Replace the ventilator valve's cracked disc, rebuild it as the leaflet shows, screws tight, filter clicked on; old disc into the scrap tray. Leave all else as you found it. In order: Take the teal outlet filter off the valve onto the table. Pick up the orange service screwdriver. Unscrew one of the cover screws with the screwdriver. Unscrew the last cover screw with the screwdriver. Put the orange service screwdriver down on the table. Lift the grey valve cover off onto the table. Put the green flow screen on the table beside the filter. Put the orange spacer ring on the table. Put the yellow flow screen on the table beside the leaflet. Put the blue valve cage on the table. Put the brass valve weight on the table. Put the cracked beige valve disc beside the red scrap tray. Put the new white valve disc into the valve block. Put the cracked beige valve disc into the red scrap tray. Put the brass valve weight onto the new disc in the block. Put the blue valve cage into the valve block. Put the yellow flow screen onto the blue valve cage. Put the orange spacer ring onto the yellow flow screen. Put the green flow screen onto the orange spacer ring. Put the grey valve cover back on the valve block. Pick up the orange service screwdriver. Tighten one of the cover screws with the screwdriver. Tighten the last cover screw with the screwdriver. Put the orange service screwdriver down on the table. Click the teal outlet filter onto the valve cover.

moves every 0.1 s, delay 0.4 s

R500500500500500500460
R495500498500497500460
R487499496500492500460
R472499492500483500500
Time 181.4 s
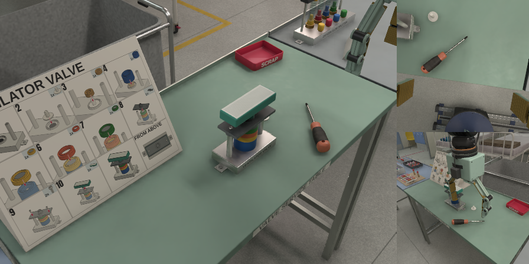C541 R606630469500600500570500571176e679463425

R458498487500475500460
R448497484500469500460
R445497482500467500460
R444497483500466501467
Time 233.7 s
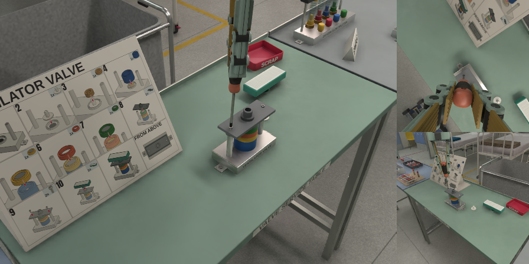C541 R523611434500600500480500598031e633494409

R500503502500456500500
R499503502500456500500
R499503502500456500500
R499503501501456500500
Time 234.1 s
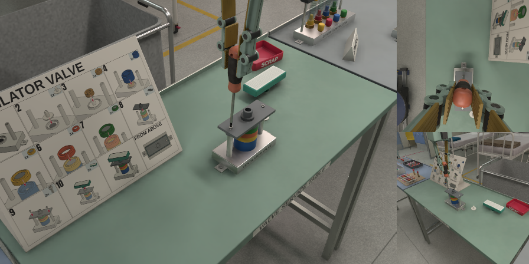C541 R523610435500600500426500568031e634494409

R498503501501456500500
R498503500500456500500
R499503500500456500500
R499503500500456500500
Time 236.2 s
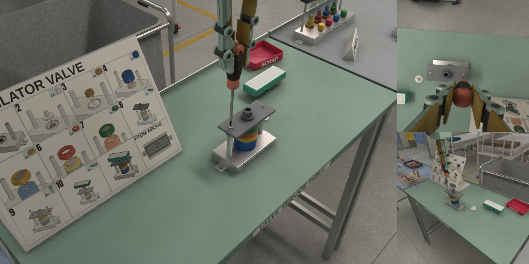C541 R522609435500600499416500446031e633495409

R500500500500543500500
R500500500500543500500
R500500500500543500500
R500499500500543500500
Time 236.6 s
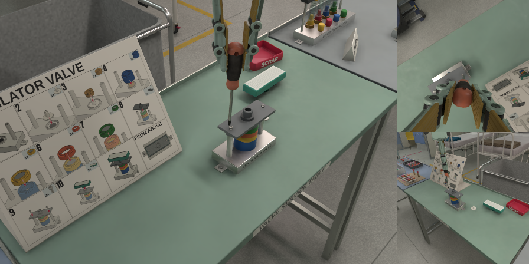C541 R522609435500600500400500506031e633495409

R500499500500543500500
R500500500500543500500
R499500499500543500500
R499500499500543500500
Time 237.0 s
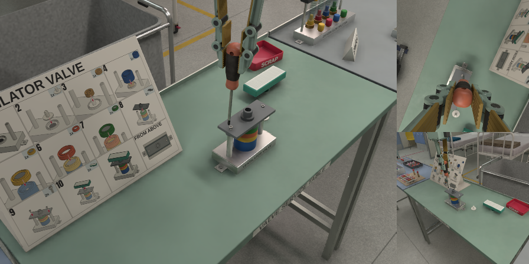C541 R522609435500600500422500563031e633495409

R500499500500543500500
R500500500500543500500
R500500500500543500500
R500500500500543500500
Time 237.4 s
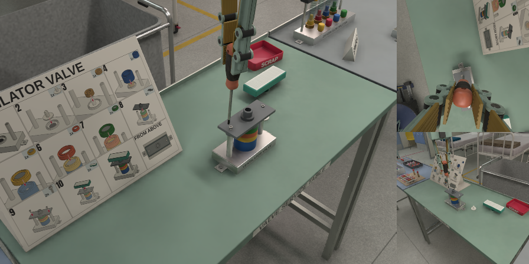C541 R521609435500600500473500596031e633495409

R500500500500543500500
R500500499500543501500
R500500499500543501500
R500499499500543500500
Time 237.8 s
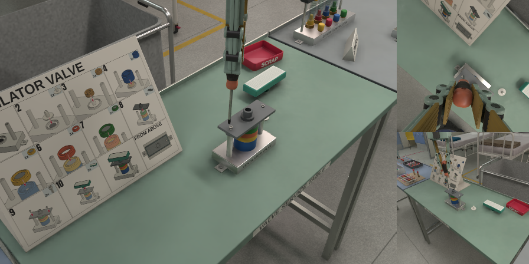C541 R521609435500600500534500594031e632495409

R500499500500543500500
R500500500500543500500
R500500500500543500500
R499500500500543500500
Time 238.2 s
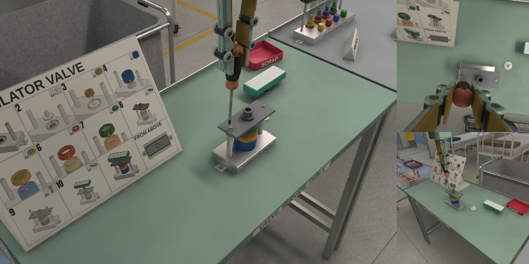C541 R521609435500600500583500556031e633495409

R500500500500543500500
R500499499500543500500
R500500499500542500500
R500503500500529500500
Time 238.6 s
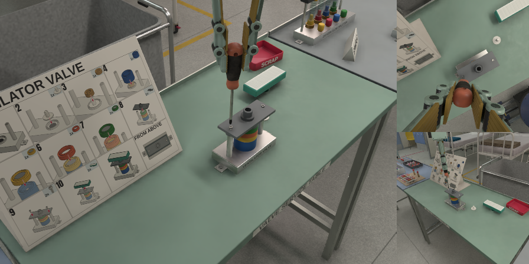C541 R521609435500600500600500498031e633495409

R500507500
R500506500500488501500
R501504500500469500500
R500503499500459500500
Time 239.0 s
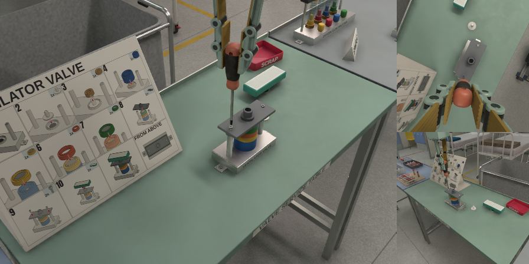C541 R521609435500600500581500442031e632496408

R500503499500457500500
R501503499500456500500
R501503499500456500500
R501503500500456500500
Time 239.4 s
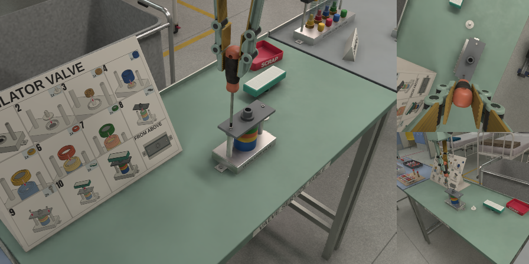C541 R521610434500600500592500462031e633495409

R501503500500456500500
R501503500500456500500
R501503500501456500500
R501503500501456500500
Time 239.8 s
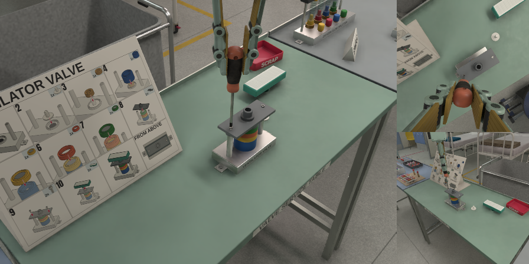C541 R522610434500600500598500522031e633495408

R501503501501456500500
R501503501500456500500
R500503501500456500500
R500503501501457500500
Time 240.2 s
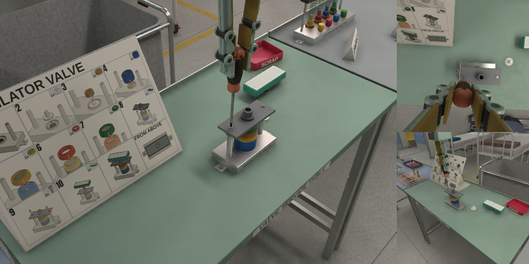C541 R522610434500600500566500575031e633494408

R500503501501456500500
R500503501501456500500
R500503502500456500500
R500503502500456500500
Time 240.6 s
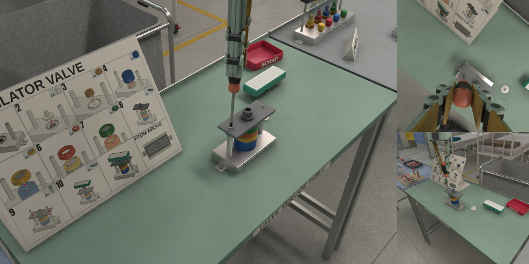C541 R523610434500600499510501599031e634494409

R499503502500456500500
R500503501501456500500
R500503501501456501500
R499503501500456500500
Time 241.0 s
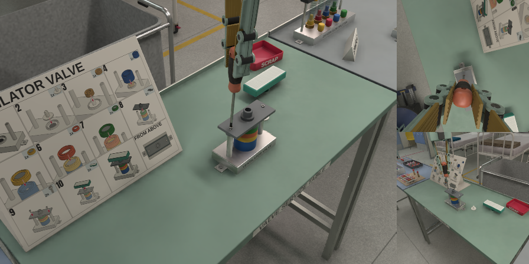C541 R523610435500600500450500587031e633495409

R499503502500456500500
R498503501500456500500
R499503500501456501500
R499503500501456501500
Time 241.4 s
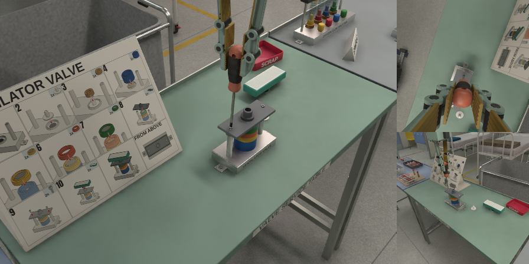C541 R523610435500600500409500542031e633495409

R498503501500456500500
R498503501500457500500
R498503500500456500500
R499503499500456501500
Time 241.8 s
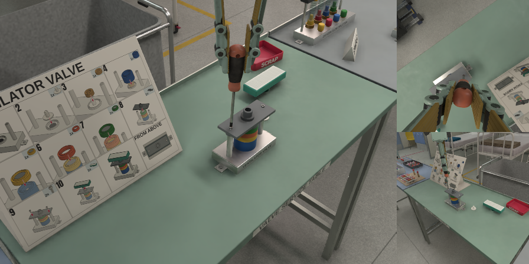C541 R522610435500600500402500481031e633495409

R499503500500467501500
R499503500500484500500
hold
hold
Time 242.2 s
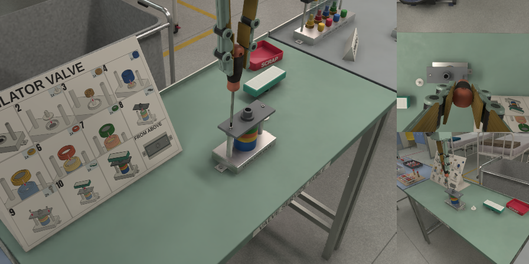C541 R522610436500600500432500427031e633495409

R500502500
R500498501
R500495500500502500500
R500494500500517500500
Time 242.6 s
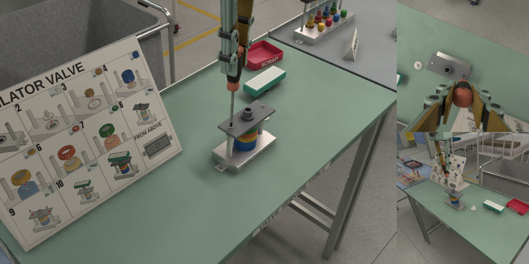C541 R522610435500600500449500414031e633495409

R500497500500533500500
R500500500500542500500
R500500500500543500500
R500499499500543500500
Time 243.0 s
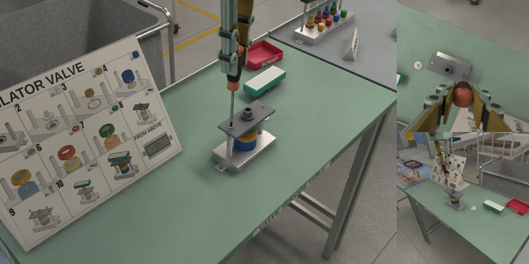C541 R522609436500600500446500416031e633495409

R500499499500542500500
R500500499500543500500
R499500500500543500500
R500500500500543500500
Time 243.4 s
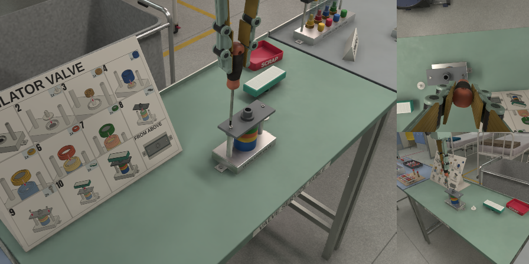C541 R522609436500600500408500460031e633495409

R500500500500543500500
R500500500500543500500
R500499500500543500500
R500500500500543500500
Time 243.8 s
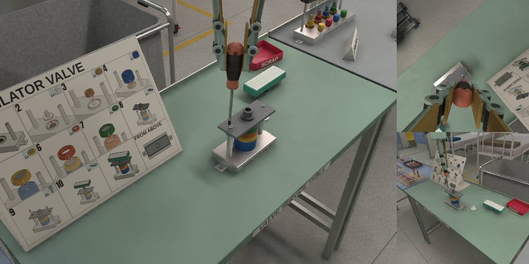C541 R521609435500600500402500521031e633495409

R500500499500543500500
R499500499500543500500
R500499500500543500500
R500499500500543500500
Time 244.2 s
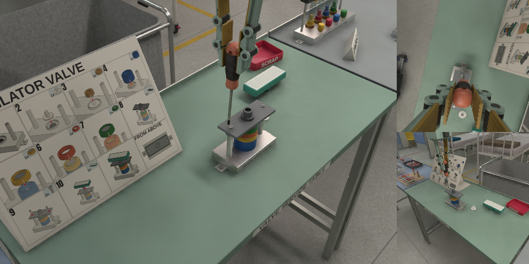C541 R522609435500600500432500574031e633495409

R500500500500543500500
R500500499500543500500
R500500500500543500500
R500500500500543500500
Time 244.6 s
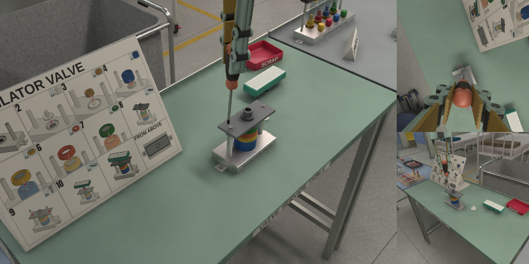C541 R521609435500600500488500599031e633495409

R500500500500543500500
R500500499500543500500
R500499499500543500500
R499500500500543500500
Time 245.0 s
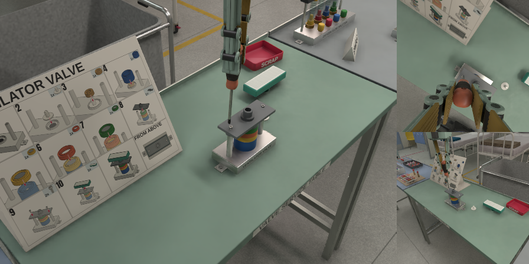C541 R521609435500600500548500588031e633495409

R499500500500543500500
R500500500500543500500
R500499500500543501500
R500499500500543501500
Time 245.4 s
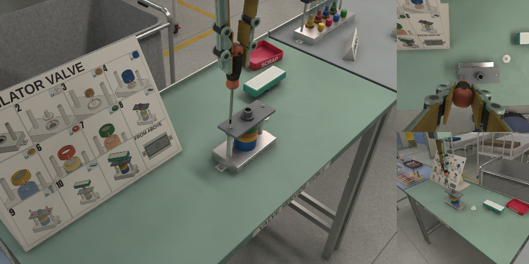C541 R521609435500600500590500543031e633495409

R500499500500543500500
R500500499500542500500
R500504499500529500500
R500507500
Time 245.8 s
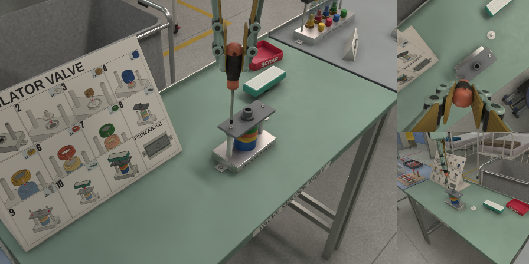C541 R521609435500600500598500482031e633495409

R500507500500489500500
R500504500500470500500
R501503499500459500500
R501503499500457500500
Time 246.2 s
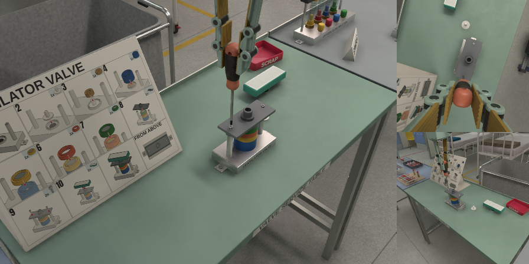C541 R521610435500600500579500438031e632495408

R501503499500456500500
R501503499500456500500
R501503500500456500500
R501503500500457500500
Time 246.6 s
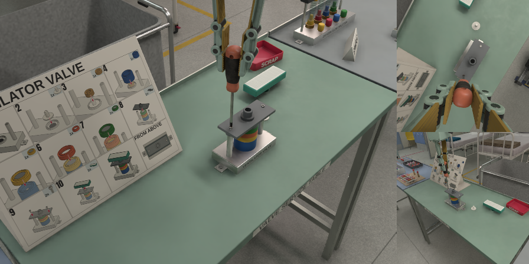C541 R521610434500600500597500475031e632495409

R501503500500457500500
R501503500501456500500
R501503500501456500500
R501503500501456500500
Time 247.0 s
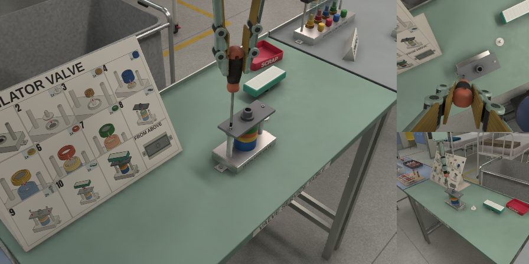C541 R522610434500600500593500536031e633495408

R500503501500457499500
R500503501500457500500
R501503501500456500500
R501503501501456500500
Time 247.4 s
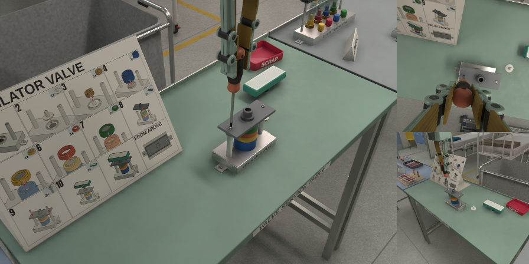C541 R522610434499600500555500583031e634494408

R500503501501456500500
R500503502500457500500
R500503502500457500500
R500503501500457500500
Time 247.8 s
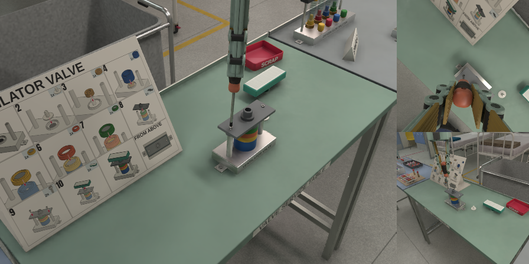C541 R523610434500600500497500600031e634494408

R499503501501456500500
R499503501501456500500
R499503502500456500500
R499503501500456500500
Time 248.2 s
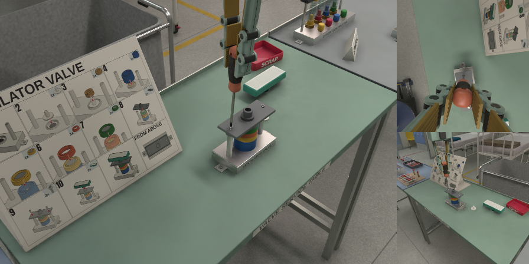C541 R523610435500600499440501580031e634494409

R499503501500456500500
R499503501501457500500
R499503501500457500500
R499503501500456500500
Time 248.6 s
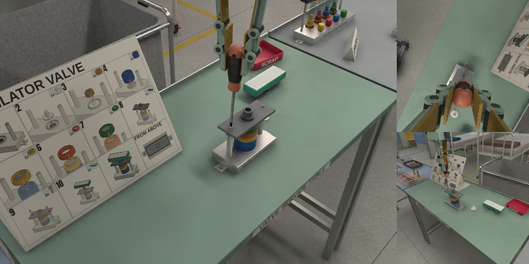C541 R523610435500600500405500530031e633495409

R498503501500456500500
R499503500500456500500
R499503500500456501500
R499503499500457501500
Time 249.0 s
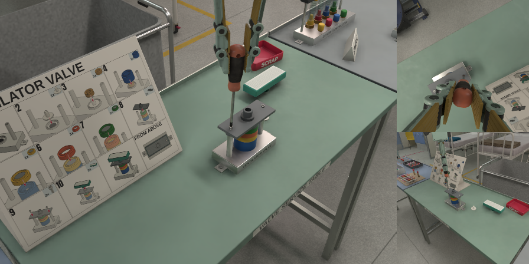C541 R522610436500600500405500470031e633495409

R499503500500465500500
R499503500500480500500
hold
hold
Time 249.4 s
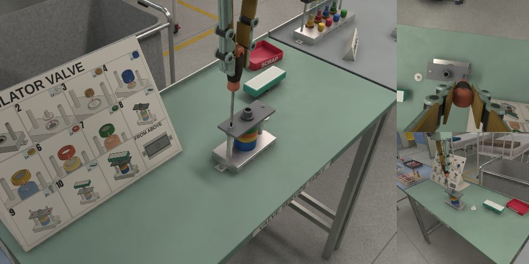C541 R522610436500600500440500420031e633495409

hold
R500498500
R500493500501501500500
R501491500500509500500
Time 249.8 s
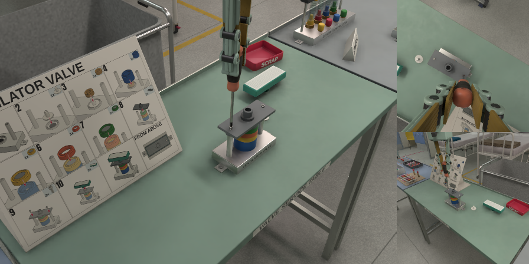C541 R522610436500600500461500408031e633496409

R502494501500520500500
R504497503500531500500
R505496504500538500500
R506494504500542500500
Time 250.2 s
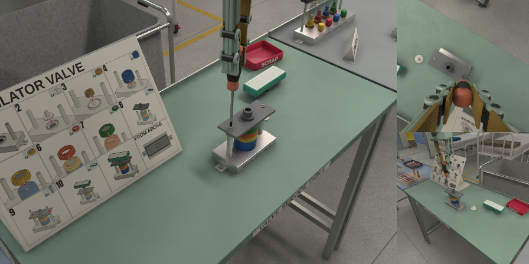C541 R522609436500600500460500408031e633495409

R505495504500542500500
R505495503500542499500
R505495503500543499500
R505495504500543500500
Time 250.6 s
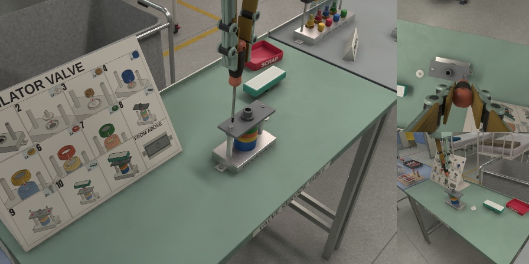C541 R523607437500600500423500436031e635493410

R505495504500543500500
R505495504500543500500
R505495504500542500500
R506496504500543500500
